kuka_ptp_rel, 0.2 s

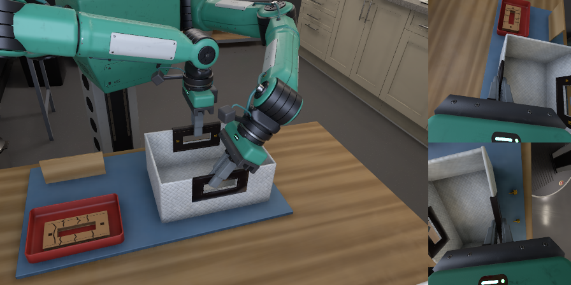R joints 114 24 -108 108 -72 76 9, 513 -47 117, 0 0 -100, -93 36 0, 10. L joints 99 3 -106 56 -41 68 -70, 680 -127 111, -21 -53 -82, -93 36 0, 5. Torso joints 544. Camera 1080 -487 590, -61 54 -58, 63 77 5

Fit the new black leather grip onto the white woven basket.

R: PTP_REL {A1 -0.04, A2 -0.05, A3 0.02, A4 -0.13, A5 0.14, A6 0.11, A7 -0.14}
R: GRIP(36.4)
L: GRIP(0.3)
